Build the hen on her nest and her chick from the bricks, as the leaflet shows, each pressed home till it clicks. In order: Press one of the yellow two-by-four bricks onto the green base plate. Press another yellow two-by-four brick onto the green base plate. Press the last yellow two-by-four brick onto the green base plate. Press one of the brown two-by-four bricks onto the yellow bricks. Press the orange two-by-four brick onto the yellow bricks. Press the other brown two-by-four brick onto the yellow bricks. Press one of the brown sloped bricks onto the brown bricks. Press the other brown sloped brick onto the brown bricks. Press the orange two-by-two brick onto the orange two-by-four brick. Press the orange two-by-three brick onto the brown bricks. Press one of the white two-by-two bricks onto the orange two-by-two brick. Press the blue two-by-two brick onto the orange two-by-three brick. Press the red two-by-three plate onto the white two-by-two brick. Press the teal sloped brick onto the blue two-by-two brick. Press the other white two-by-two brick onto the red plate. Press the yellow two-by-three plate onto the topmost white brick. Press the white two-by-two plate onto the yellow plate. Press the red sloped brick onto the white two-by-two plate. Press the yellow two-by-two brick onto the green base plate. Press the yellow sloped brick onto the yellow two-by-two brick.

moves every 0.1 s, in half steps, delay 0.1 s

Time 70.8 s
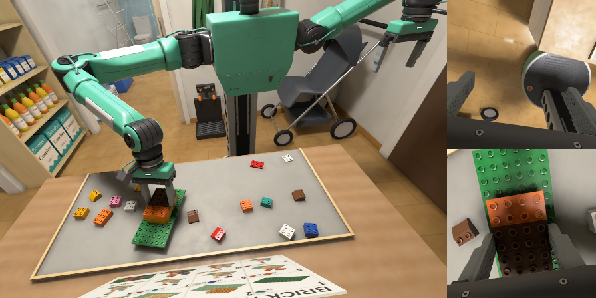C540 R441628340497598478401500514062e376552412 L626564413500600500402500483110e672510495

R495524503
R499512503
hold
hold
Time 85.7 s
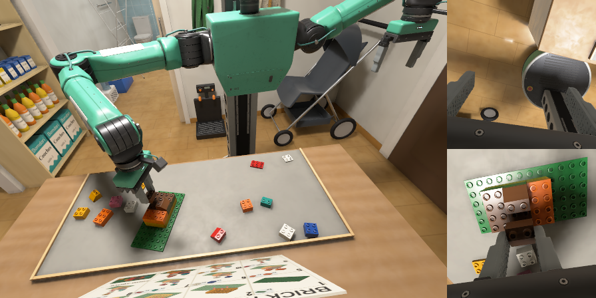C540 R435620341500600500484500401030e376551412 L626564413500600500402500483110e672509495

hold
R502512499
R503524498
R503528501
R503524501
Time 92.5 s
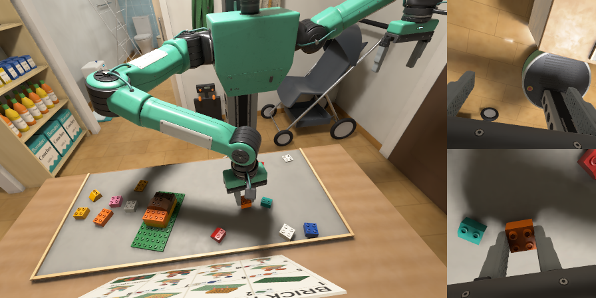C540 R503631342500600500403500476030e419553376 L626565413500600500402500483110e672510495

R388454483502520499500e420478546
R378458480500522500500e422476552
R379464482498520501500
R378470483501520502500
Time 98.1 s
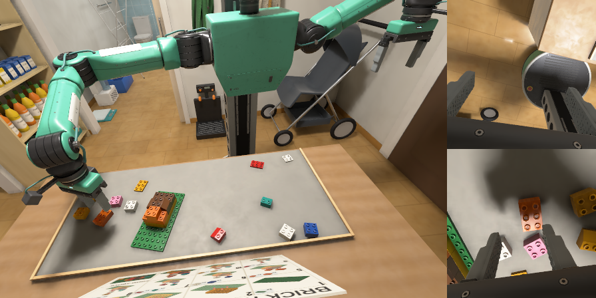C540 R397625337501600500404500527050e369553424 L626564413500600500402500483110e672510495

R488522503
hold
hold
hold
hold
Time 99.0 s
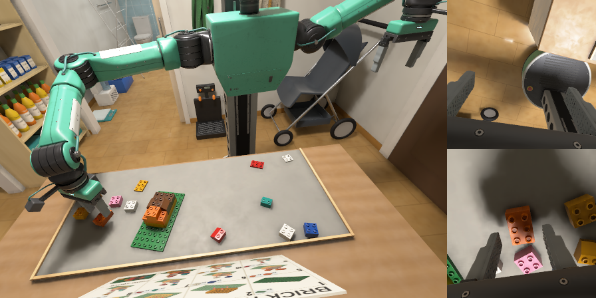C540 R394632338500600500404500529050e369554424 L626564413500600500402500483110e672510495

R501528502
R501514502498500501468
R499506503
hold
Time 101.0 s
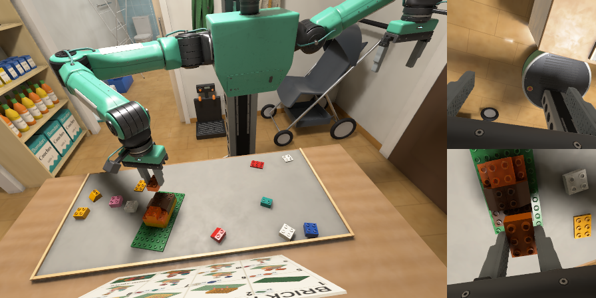C540 R440616351499600500401499517030e374550415 L626564413500600500402500483110e672510495

R505518504
hold
hold
R501498502
R501500502
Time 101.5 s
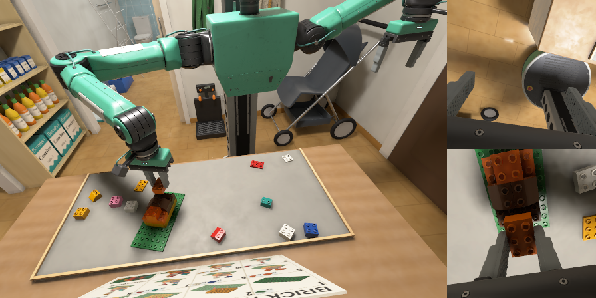C540 R441620351500600500401500516030e375551414 L626564413500600500402500483110e672510495

R501510502
R500522500
R499526498
R499526498
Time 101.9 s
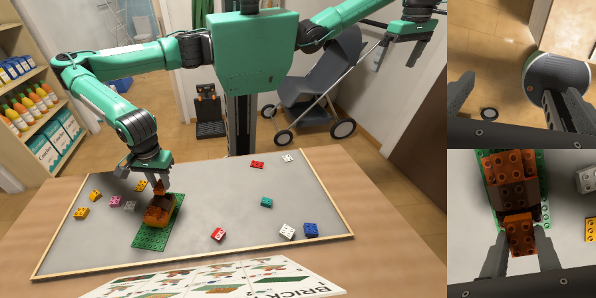C540 R442622351500600500401500516030e375551414 L626564413500600500402500483110e672510495

R500518500
R500512500
R504504500
R506502498
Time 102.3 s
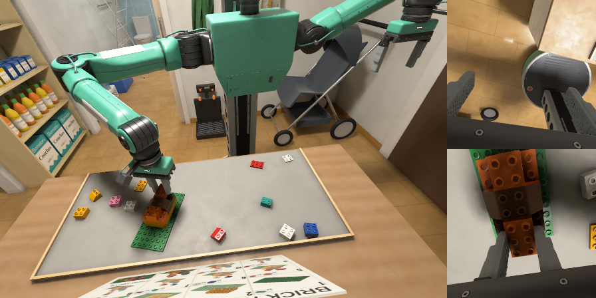C540 R442626350500600500401500516030e376552413 L626564413500600500402500483110e672510495

R500502500
R494502502
R497502499e504496495
R504502500e506490491
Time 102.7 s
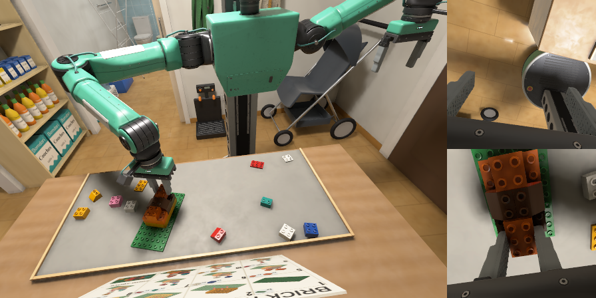C540 R442626350500600500401500516030e376552413 L626564413500600500402500483110e672510495

R503510501e505498492
R499518503
R498520501
hold
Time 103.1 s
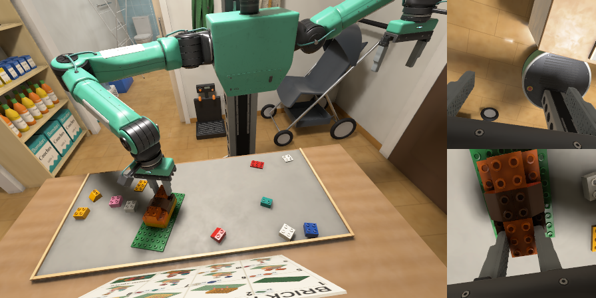C540 R442627350500600500401500516030e376552412 L626564414500600499402500483110e672509495

hold
hold
R498508501
R499502503502500499512
R499500503
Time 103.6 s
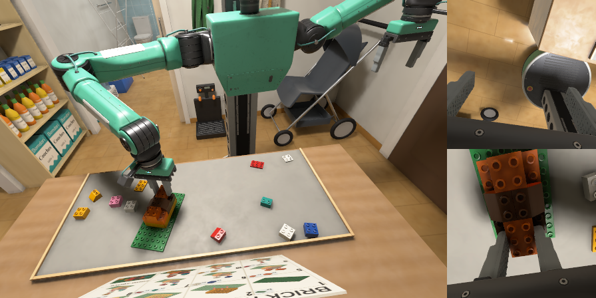C540 R442627350500600500401500516030e376552412 L626564414500600499402500483110e672510495

R499500503500500500500
hold
R499492503
R498476501
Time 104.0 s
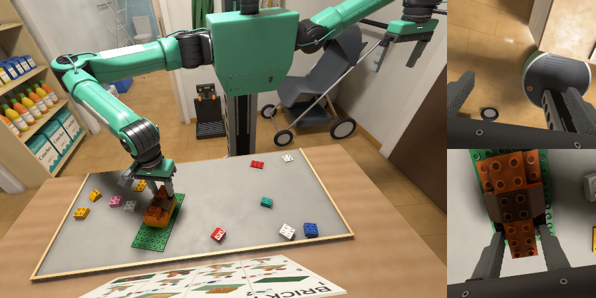C540 R442628350500600500401500516042e376552412 L626564413500600500402500483110e672510495

R493456500500498500508
R464448499500494500500
R431452496500488500500
R403478493500484500500
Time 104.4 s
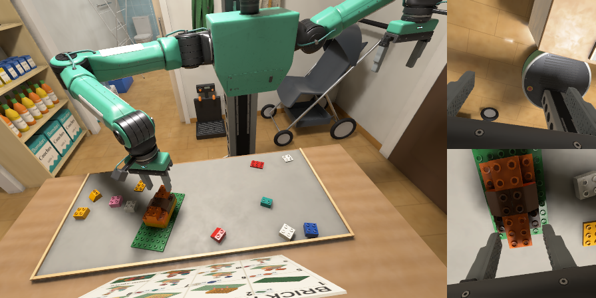C540 R439620350500600500401500514050e374551415 L626564413500600500402500483110e672510495

R393506492500482500500
R408532492500486500500
R432546493498490501500
R460550497498494501500
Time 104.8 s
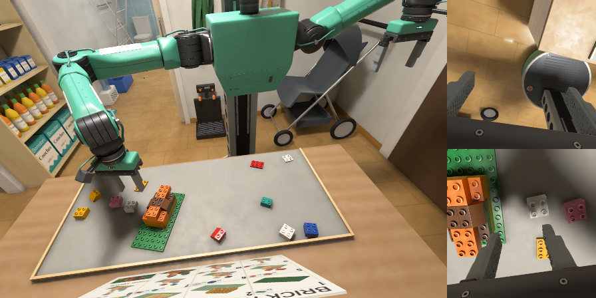C540 R419620348501600500400501503050e369552425 L626564414500600499402500483110e672510495

R481544500e503502498
R494524502500498500500
hold
R502500503
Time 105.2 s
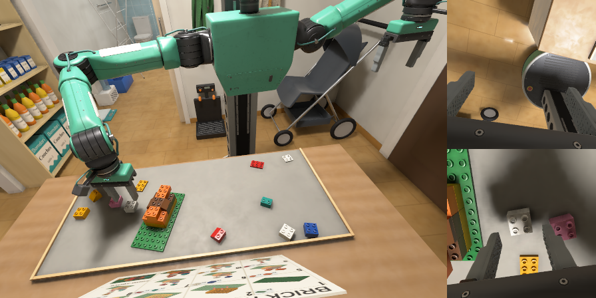C540 R413629347501600500400501500050e369553426 L626564413500600500402500483110e672509495

hold
hold
hold
R502510499500502500500
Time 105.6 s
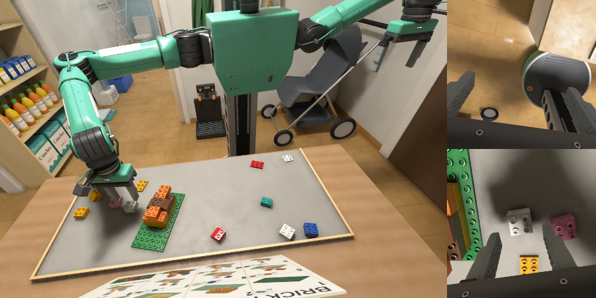C540 R413630347501600500400501500050e369553426 L626564413500600500402500483110e672509495

R502522496
R501532497
R500536500
R501528502
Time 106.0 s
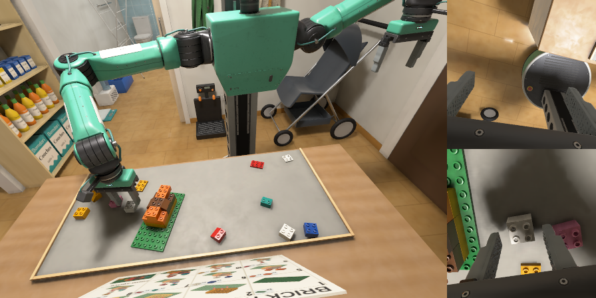C540 R413635346500600501400500500050e369554424 L626564413500600500402500483110e672509495

R501516502
R501504502498500501500
hold
hold
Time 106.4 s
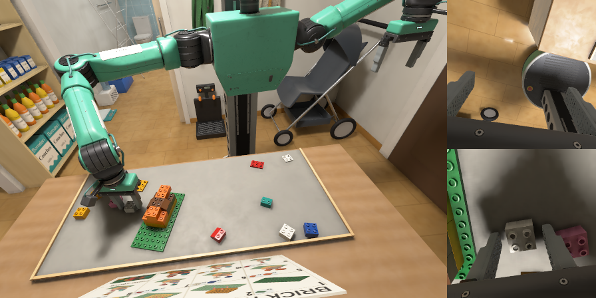C540 R414638346500600500400500500050e370555423 L626564413500600500402500483110e672509495

R499498503500500500468
hold
hold
hold
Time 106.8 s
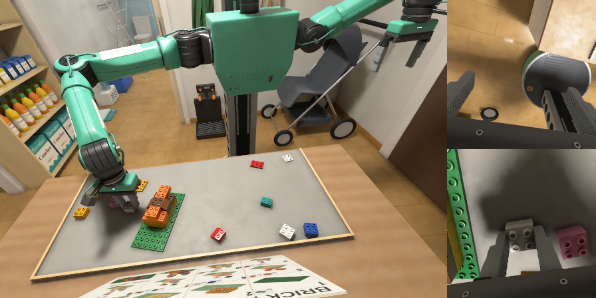C540 R413638347500600500400500500030e370555423 L626564413500600500402500483110e672509495

R501496502
R501478502
R501456502
R504434500
R511420495500502500500
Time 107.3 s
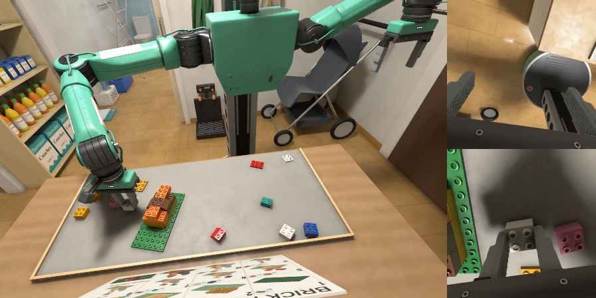C540 R414636346500600500400500500030e369554424 L626564413500600500402500483110e672509495

R536418482500508500500e514480474
R562426468500512500500e530472446
R579446457500512500500e539478430
R580470459500514500500e542488431
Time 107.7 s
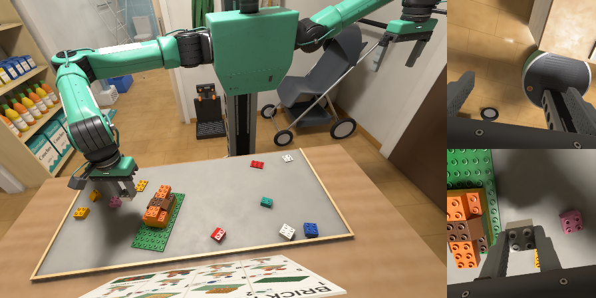C540 R421618342500600500400500505030e371550420 L626564414501600499402500483110e672509495

R572492464502512499500e544488434
R559504470500510500500e540494444
R539514480500508500500
R522520491
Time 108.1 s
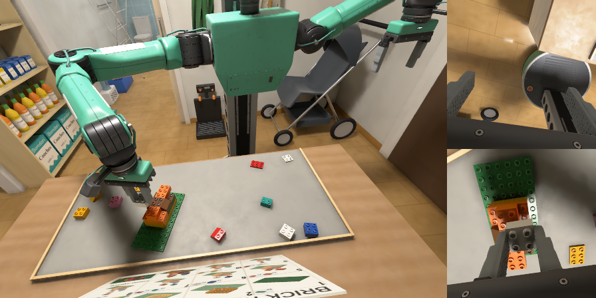C540 R436615334500600501401500514030e380548407 L626564413500600500402500483110e672510495

R508516497
hold
hold
hold
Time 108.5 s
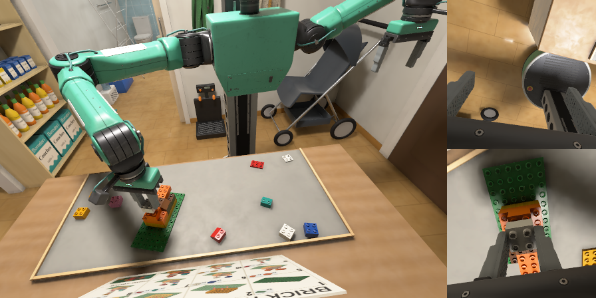C540 R439618332500600501401500516030e382549404 L626564413500600500402500483110e672510495

R500508500
R499516498
R499518498
R498512501
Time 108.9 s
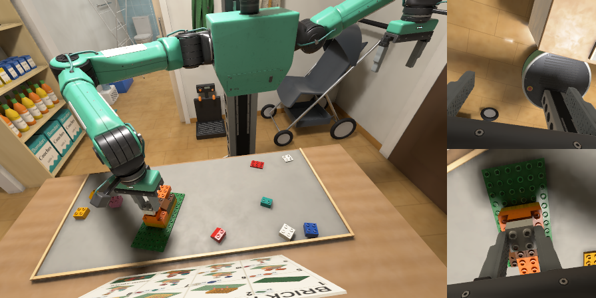C540 R439621332500600501401500516030e382549404 L626564413500600500402500483110e672510495

R502504506
R503502508
R502502503500500500500
R501500497
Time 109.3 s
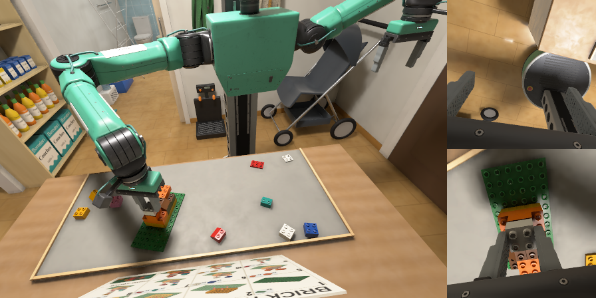C540 R439622332500600500401500516030e382550404 L626564413500600500402500483110e672510495

R501500502
R503502505
R500510504
R499518503
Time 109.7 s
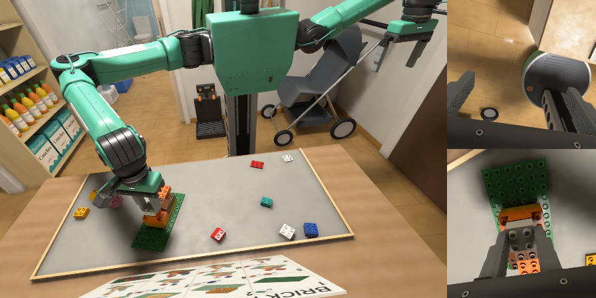C540 R439622332500600500401500516030e382550404 L626564413500600500402500483110e672510495

R499518503
R499514503
hold
hold
R499508503
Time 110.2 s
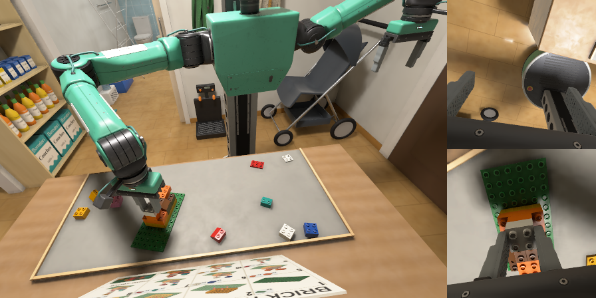C540 R439623332500600500401500516030e382550404 L626564414500600499402500483110e672510495

R499502503502500499512
R499500503
R499498503500500500500
hold
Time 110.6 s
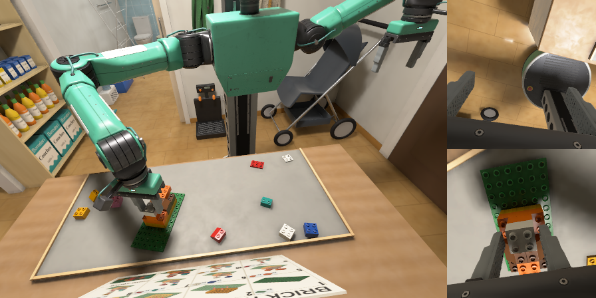C540 R439623332500600500401500516042e382551404 L626564413500600500402500483110e672510495

R500492504
R504474502
R512454500500500500508
R546450497
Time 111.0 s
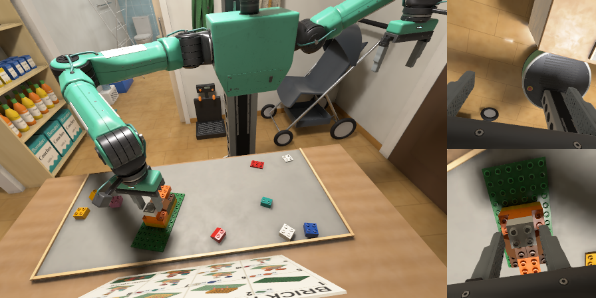C540 R439620332500600500401500516042e382550404 L626564413500600500402500483110e672510495

R584458494e542478454
R615474491500498500500e562476437
R630488489
R633500489500498500500
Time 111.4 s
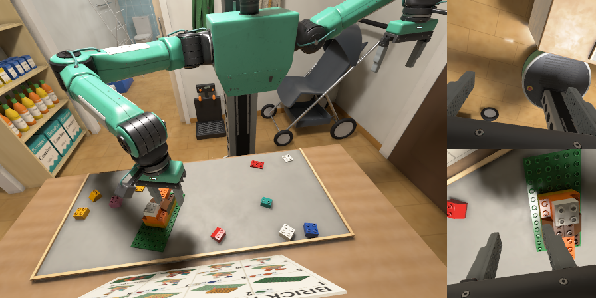C540 R458613330500600500401500515050e390546396 L626564413500600500402500483110e672510495

R633506489
R633512489500498500500
R634514491
R634518491499498498500e611504444
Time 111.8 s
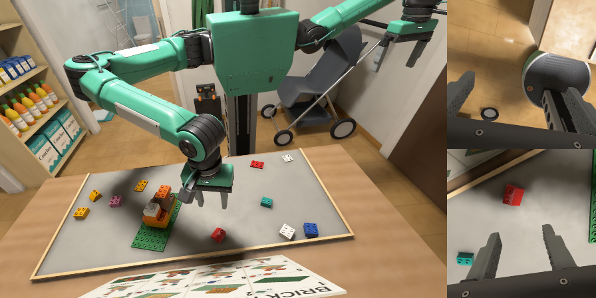C540 R486614327499600500401499514050e409545381 L626564413501600500402500483110e672510495

R633520489499498498500
R630522489
R628524490499498498500
R627526491
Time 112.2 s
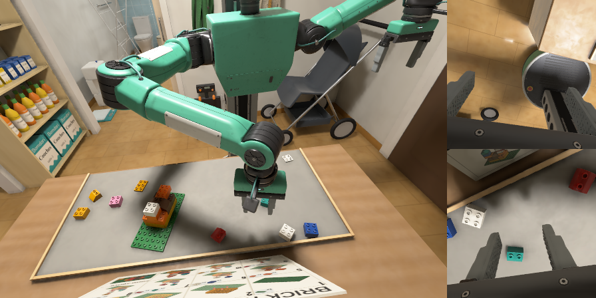C540 R515619325499600500401499513050e432547371 L626564413500600500402500483110e672510495

R621528490
R605528490
R587526492499498498500
R565526494
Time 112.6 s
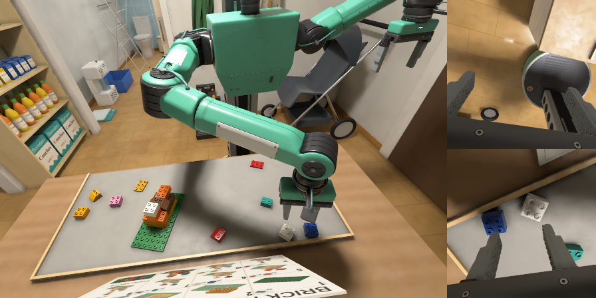C540 R540625322500600500401500512050e457553367 L627565413500600500402500483110e672510495

R544524496
R521514499
hold
hold
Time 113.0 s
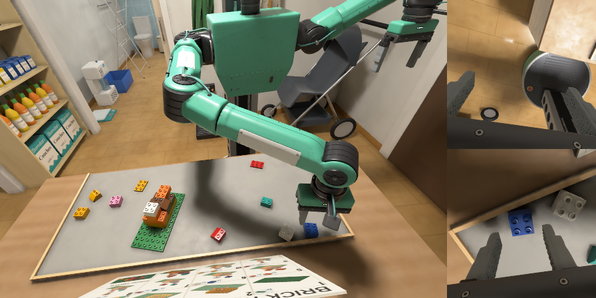C540 R548630322500600500401500512050e469557367 L626564413500600500402500483110e672510495

hold
R498498501
R498504501
R497516499
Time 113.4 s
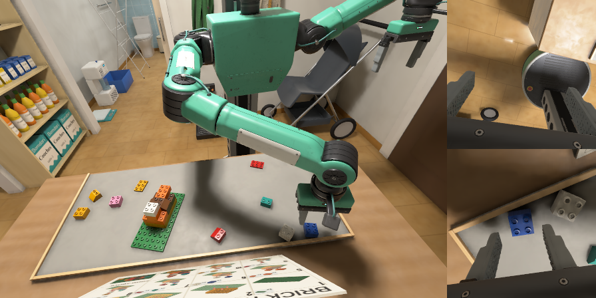C540 R548630322500600500401500512050e469556367 L626564414500600500402500483110e672510495

R497528499
R498536501
R498534501
R498522501
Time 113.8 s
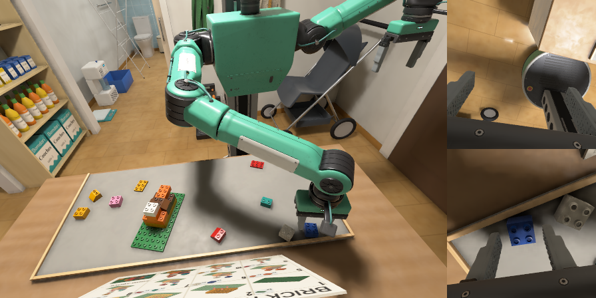C540 R548636321500600500401500511050e470560368 L626564413500600500402500483110e672510495

R498510501500502500468
hold
R497498502500500500500
R497498502
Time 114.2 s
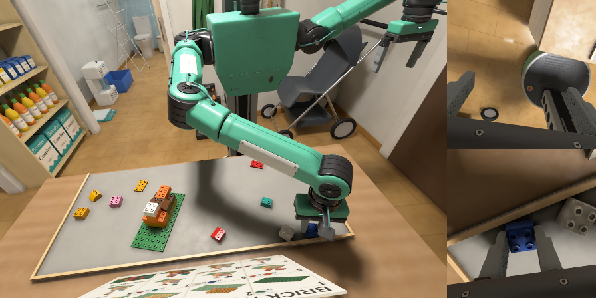C540 R548639321500600500401500512031e470562368 L626564413500600500402500483110e672510495

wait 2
R498486501
R498466501
R481448507
R450442518
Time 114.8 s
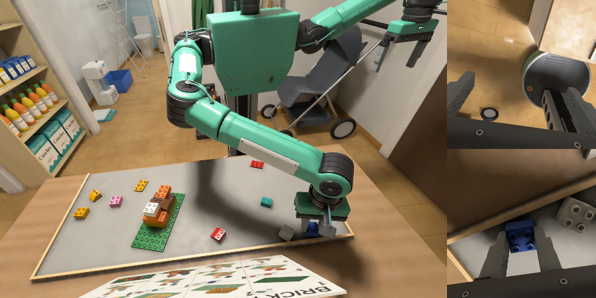C540 R548637321500600500401500512030e470560368 L626564413500600500402500483110e672510495

R416446525
R393456530500502500500
R382466534e384466512
R379470536
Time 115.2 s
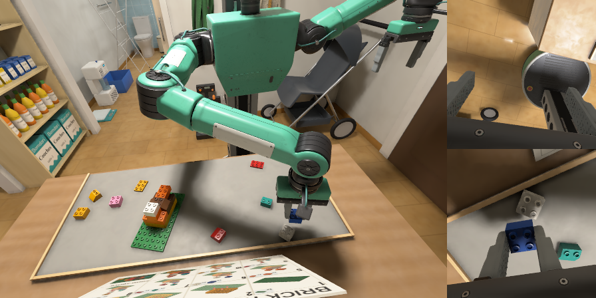C540 R533625326500600499401500513030e451552367 L626564413500600500402500483110e672510495

R377474538
R376478536503502501500
R375482534
R374484537
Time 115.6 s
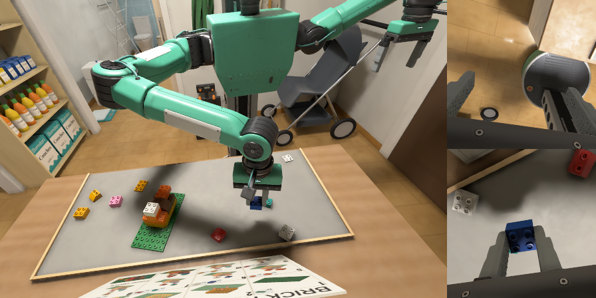C540 R511620332500600499401500513030e426547373 L626564414500600500402500483110e672510495

R374486537
R374486537500502500500e399490564
R374488537
R376490536
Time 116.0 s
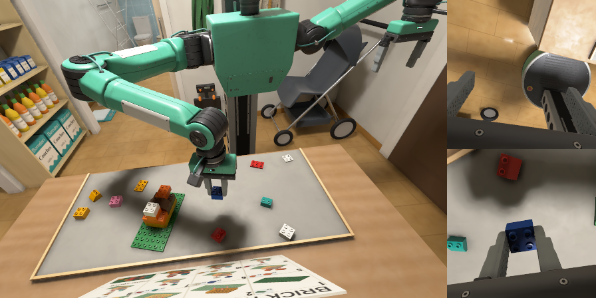C540 R482617340500600500401500514030e402546386 L626564413500600500402500483110e672510495

R379496536501502502500
R387496534
R399498531
R414500526
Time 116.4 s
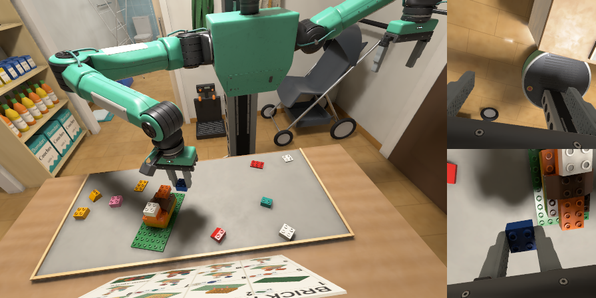C540 R457616348500600500401500515030e383547403 L626564413500600500402500483110e672510495

R436508519
R458516512
R477516508
hold
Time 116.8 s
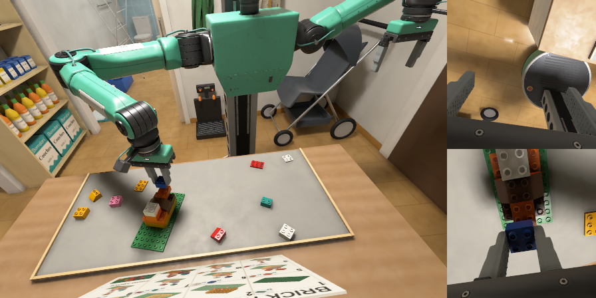C540 R444617352500600500401500515030e375550414 L626564414500600500402500483110e672510495

hold
hold
R502506499500502500500
R502516496e509496487
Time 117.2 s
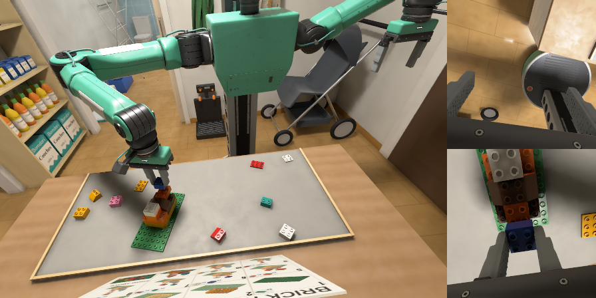C540 R442618352500600500401500516030e375550415 L626564413500600500402500483110e672510495

R502518496
R502510499
R502504506
R501500509
